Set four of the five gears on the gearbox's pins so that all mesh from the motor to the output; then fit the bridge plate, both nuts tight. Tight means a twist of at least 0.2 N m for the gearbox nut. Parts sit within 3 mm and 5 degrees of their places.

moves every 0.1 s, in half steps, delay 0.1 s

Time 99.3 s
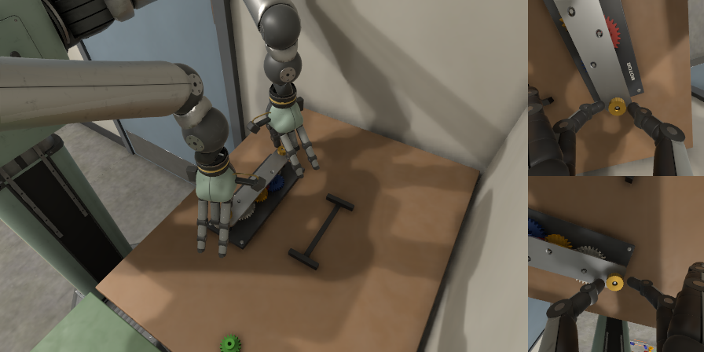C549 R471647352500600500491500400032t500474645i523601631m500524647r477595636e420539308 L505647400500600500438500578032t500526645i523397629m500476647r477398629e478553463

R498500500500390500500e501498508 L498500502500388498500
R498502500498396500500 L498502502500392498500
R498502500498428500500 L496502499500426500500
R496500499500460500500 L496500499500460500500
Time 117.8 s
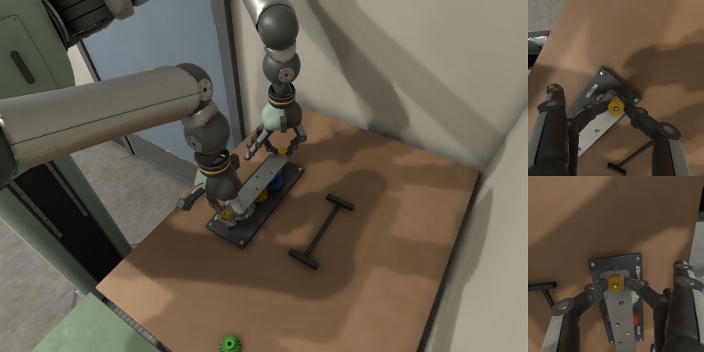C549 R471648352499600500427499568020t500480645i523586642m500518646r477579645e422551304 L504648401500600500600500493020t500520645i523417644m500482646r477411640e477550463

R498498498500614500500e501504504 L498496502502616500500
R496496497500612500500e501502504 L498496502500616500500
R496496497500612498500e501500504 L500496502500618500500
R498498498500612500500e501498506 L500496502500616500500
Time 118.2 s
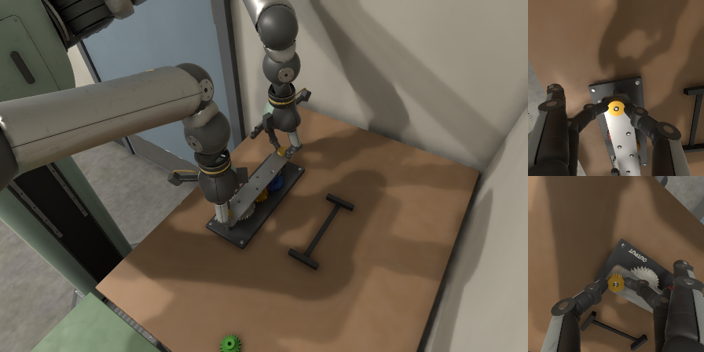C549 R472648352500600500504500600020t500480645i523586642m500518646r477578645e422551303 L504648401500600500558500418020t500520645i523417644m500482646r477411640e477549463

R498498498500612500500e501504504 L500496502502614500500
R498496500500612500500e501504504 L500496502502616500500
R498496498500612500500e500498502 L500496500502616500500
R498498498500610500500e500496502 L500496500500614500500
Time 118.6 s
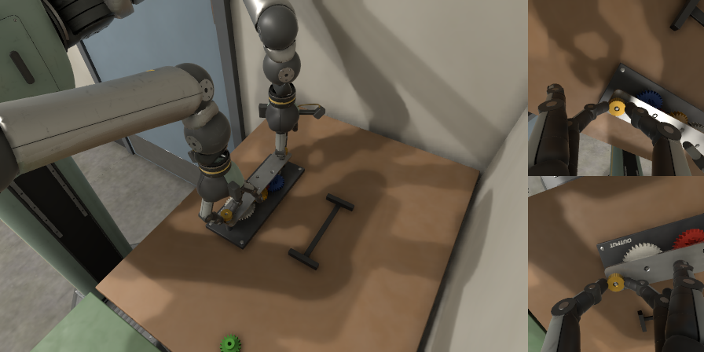C549 R472648352500600500578500563020t500480645i523586642m500518646r477578645e422552303 L505648401500600500474500403020t500521645i523417644m500483646r477411640e477547462

R498496498500610498500 L500496500500614502500
R498496498500604498500e502520498 L500496500500608502500
R498498498502566500500 L500496500500566500500
R498496498500524500500 L498496500500524498500
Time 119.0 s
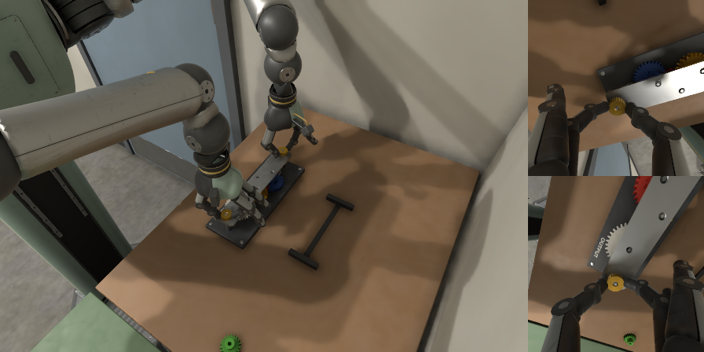C549 R472649352500600500600500491020t500480645i523586642m500517646r477578645e422554303 L505648401500600500413499451020t500521645i523417644m500484646r477411640e477545462

hold
hold
R498498500500496500500t500509497m500487495 L498496500500494500500t500490496i500495497m500512495
R498496500500488500500t500503499m500495499 L498496500500488500500t500497499i500498499m500504499
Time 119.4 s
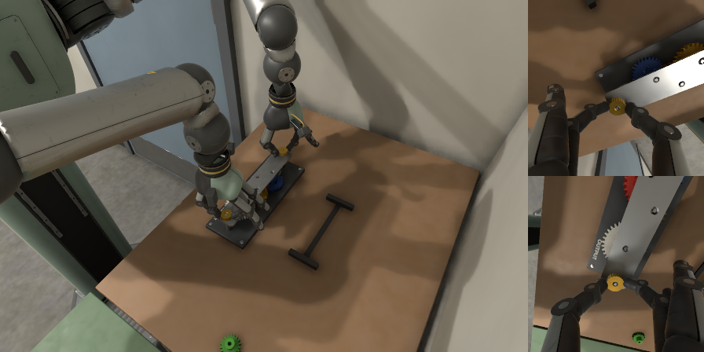C549 R472648352500600500599500486020t500479645i523586642m500517646r477578645e422554303 L505648401500600500411500455020t500521645i523417644m500484646r477411640e477545462

R498496500500474500500t500499500m500501500 L498496502500474500500t500501500i500499500m500499500
R498496500500456500500 L498494502500456498500i500501500
R496494499500424500500m500501500 L498494500500428498500m500499500
R496494499500398500500t500500499m500501500 L496494499500404500500t500500499i500501501m500499500
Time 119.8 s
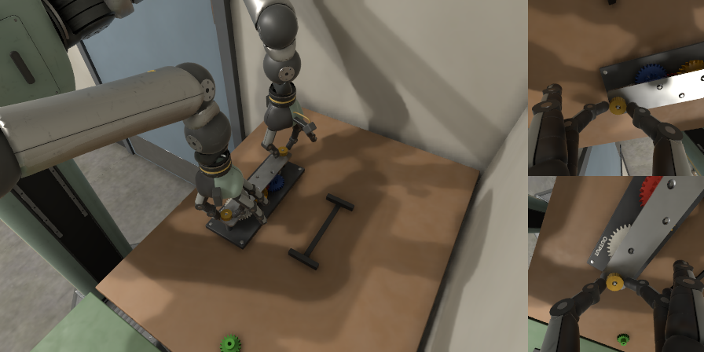C549 R472648352500600500599500512024t500477645i523586642m500519646r477578645e422553303 L505647401501600500425500434024t500524645i523418644m500482646r477411640e477546462

R496496499500384500500t500498500m500503500e498464516 L496494499500390500500t500502499i500495497m500496500r500497498e502504498
R496496501500382500500t500496500m500504500 L496496499500386498500t500503499m500496500
R496498501500386498500t500497500 L496498499500390498500t500503500i500497498m500496500
R496498501500384498500i500505496r500508496e497466522 L496498499498388498500t500501500i500492495r500494496e500506500
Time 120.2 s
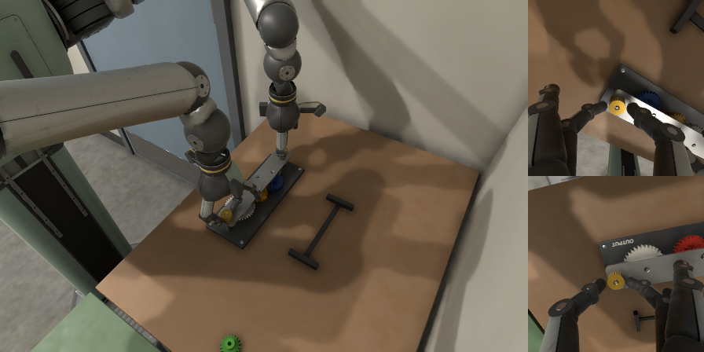C549 R472648352500600500556500583029t500476645i523586642m500522646r477578645e421546305 L505647401500600500498500400029t500526645i523414642m500479646r477409639e477547463

R496498499498384500500i500509494r500515491 L496498499498390498500i500488492m500498500
R496498499498384500500i500513491r500516490 L496498499500390498500
R496498499500388500500i500511492r500515490 L496498499500392500500i500490492r500496497
R496498497500390500500r500512492e498482516 L496498497498392500500i500493494r500496497e501504496
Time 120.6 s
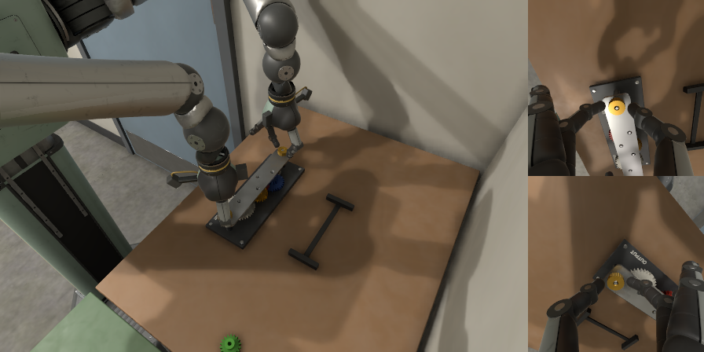C549 R471648352500600500472500596031t500474645i523596635m500523647r477591637e420538310 L505647401500600500572500431032t500526645i523404635m500477646r477406636e477549463

R496498497500390500500i500504497r500508494e501496510 L496498497500392498500i500496497r500496497
R496498499500390500500i500504497r500505496e502504502 L496496497500394498500i500497497r500496496
R496498497500388500500m500501500e502506500 L496498499500394498500r500496496
R496498499500390500500e501502504 L498498500498396500500
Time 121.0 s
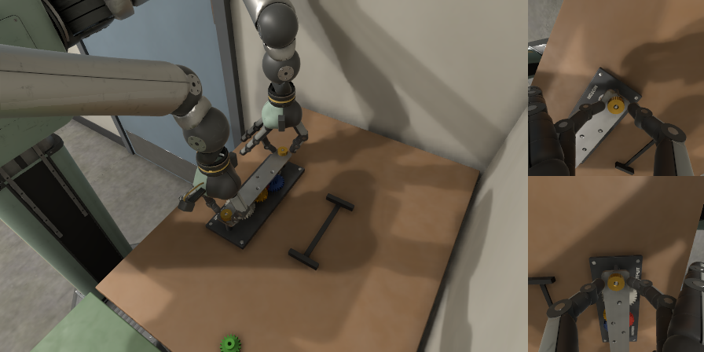C549 R471648352500600500410500544031t500474645i523601631m500523647r477602630e419536311 L504647401500600500600500504032t500526645i523400631m500477646r477402634e477550463

R496498499500390500500e501500506 L498498498498394500500r500493494
R496498499498390498500i500501499e502502502 L498498500500392500500i500499499
R498500498498390498500e502506500 L498498500500394498500
R498500498500390500500e501502506 L498496498500394498500r500498498
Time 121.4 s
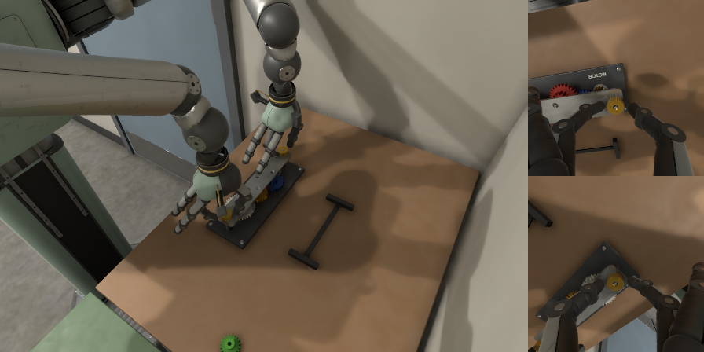C549 R471647352500600500407500463032t500474645i523602629m500524647r477603629e419535311 L505647401500600500566500575032t500526645i523398629m500477646r477398630e477551464

R498498500500390500500e501500506 L496498499500396500500
R496496499500390500500e501502504 L498498500500394498500
R496498499500388500500e502504502 L498500500500392498500
R498502500498388500500e502508500 L498500498498394498500
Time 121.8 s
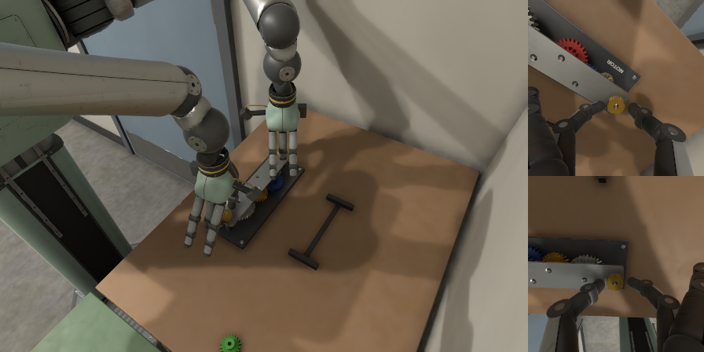C549 R471648352500600500464500407032t500474645i523603629m500524647r477603629e419535311 L505647401500600500492500600032t500526645i523398629m500477646r477397629e478552464

R498502500500404500500e504510501 L498500500498408498500
R498502500500438500500e504514499 L498502500500440500500
R498500498500470498500 L498500500500470500500
R498498500500488498500 L496498499500488500500
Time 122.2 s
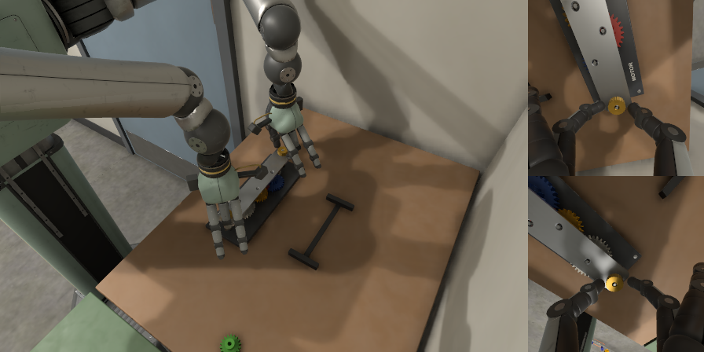C549 R472648352500600500524500403032t500474645i523603629m500524647r477603629e420536311 L505647401500600500439500580032t500526645i523398629m500477646r477397629e478554464

hold
R496498499
hold
R498498500500502500500t500503500m500497500e504512499 Lt500498500m500502500
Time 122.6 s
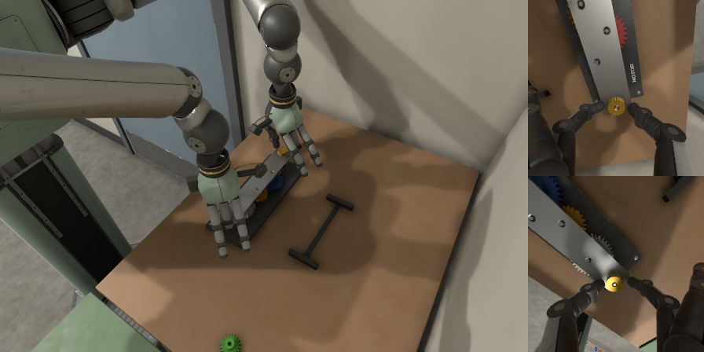C549 R472648352500600500526500404032t500474645i523603629m500524647r477603629e420536311 L505647401500600500437500578032t500526645i523398629m500477646r477397629e478554464

Rt500506500m500494500e505516497 L498498498500502500500t500494500m500505500
R496498501500504500500t500510500m500491500 L496498497500504500500t500491500m500509500
R494500501500506500500t500502499m500497499e505516497 L496498499500506498500t500494500m500505500
R496498499500510500500t500510496i500497503m500484494r500497502e505518495 L496496499500510498500t500491497i500503503m500514495r500503503
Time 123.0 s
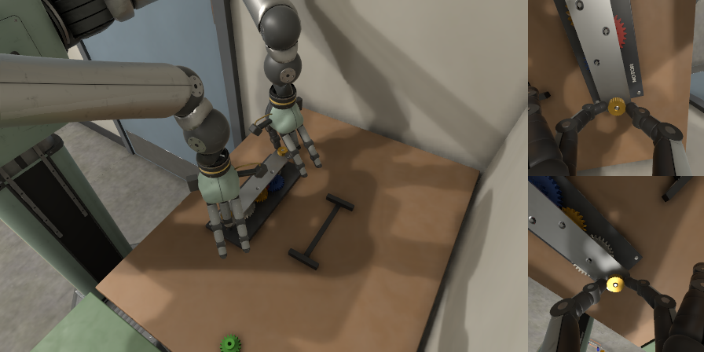C549 R472648352500600500524500403023t500479645i523603629m500519647r477603629e420538310 L505647400500600500439500579023t500522645i523398629m500481647r477397629e478554464

R496498497500518500500t500522489i500494505m500467481r500495504 L496498499500518500500t500480490i500505505m500531483r500506505
R496500499500536500500t500531483m500456470r500494505 L496498499500536500500t500469483i500506505m500544470
R496498499500570500500i500494505m500458472r500494505 L496496499500570500500i500506505r500506505
R494496499500598500500t500532483i500494505m500457472r500494505 L496496499500596500500t500469484i500508506m500544471r500506505
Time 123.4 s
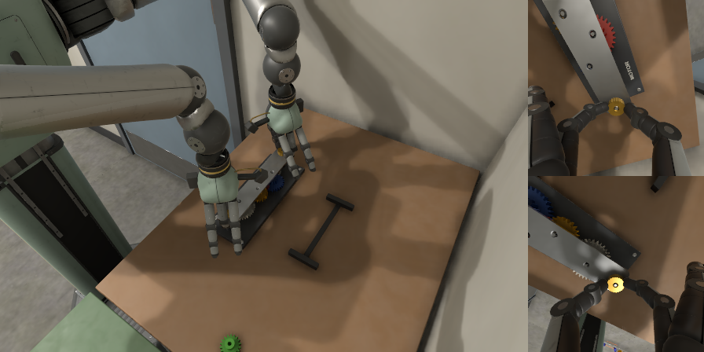C549 R471649352500600500503500400019t500480644i523597634m500517645r477598633e421541308 L505648401500600500457500590019t500520644i523403634m500483645r477403634e478554464

R494496499500610500500t500531484i500494505r500493505 L496494499500606502500i500505504r500506505e501490496
R494496499500610500500i500493505r500493504 L496494499502606502500r500507505
R494496499502610500500r500493504e503524492 L496494499502608500500i500501501
R496496499502608500500r500493504 L496494499500608500500
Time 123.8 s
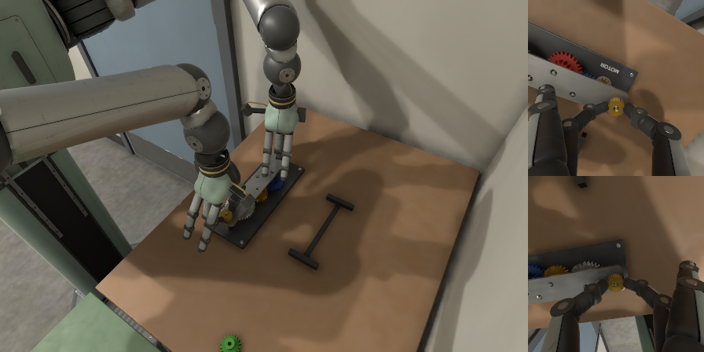C549 R471649352500600500429500429019t500481644i523591639m500517645r477589639e421548304 L505648401500600500534500594019t500519644i523410640m500483645r477409639e477553464

R496496501500608500500i500498501r500493504e503524496 L496494499500608500500r500502501
R496496501500610500500i500498501r500493504e501504504 L496494499502608500500r500503501
R496496501500610500500i500497502r500493503e501498506 L496494499502608500500
R496496501500610498500i500497502r500495502e501502504 L496494501500608500500r500504502
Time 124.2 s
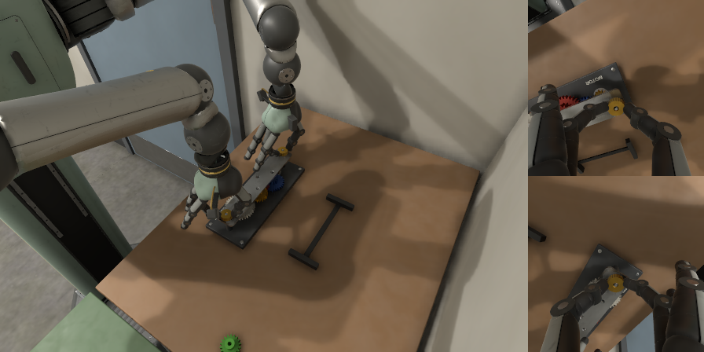C549 R471649352499600500400499504019t500481644i523587641m500517645r477582643e422551303 L504648401500600500592500540019t500519644i523412641m500483645r477413641e477552464

R496496501500610498500e501502504 L496494501500606500500r500506503
R496496501500608500500i500499500e501504504 L496494501500604500500
R496496501500606500500e502500510 L496494501502606500500
R496496501500608500500e501504504 L496494501502606500500r500504502
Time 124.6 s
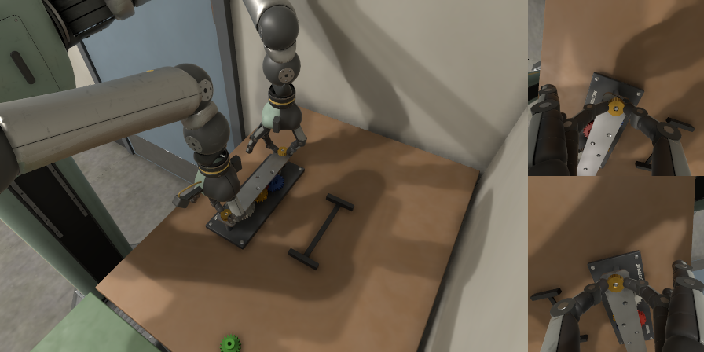C549 R471649352500600500435500576019t500481644i523585642m500517645r477578645e422551303 L504648401500600500592500462019t500519644i523412641m500483645r477419644e477551464

R498496502500610500500i500497501e501500506 L498494502500608500500
R498496500500608500500i500496502e500498502 L498494502500600500500
R498494500500608498500i500495502e501502504 L498494502500584500500
R498496500500602498500i500495502e501502504 L498494502500566500500
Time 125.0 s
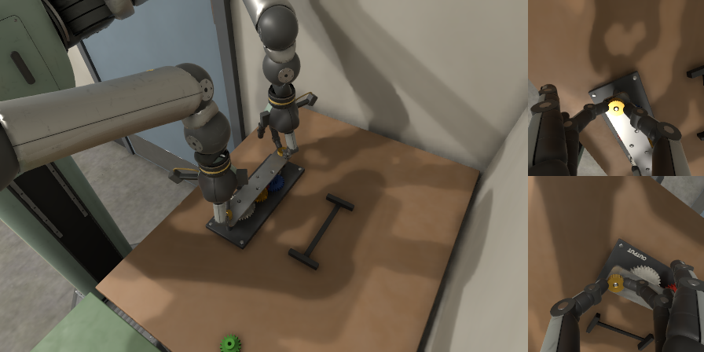C549 R471649352499600500511500599019t500481644i523582643m500517645r477578645e422551304 L504648401500600500540500408019t500519644i523412641m500483645r477422645e477549463

R498496500500586500500e501500506 L498494502500548500500
R498494500500568500500 L498494502500532500500
R498494500500548500500e501498506 L498494502500514500500
R498496500500532498500e499490504
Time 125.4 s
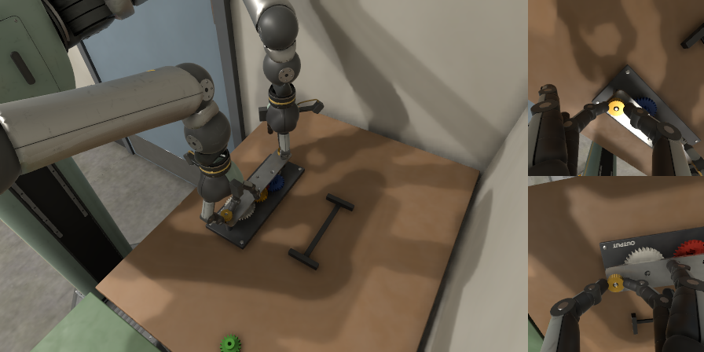C549 R471649352499600500565500576019t500480644i523578645m500517645r477578645e422552304 L504648401500600499509499400019t500519644i523412641m500483645r477422645e477549463

hold
R498494500500504500500
R498496500
hold
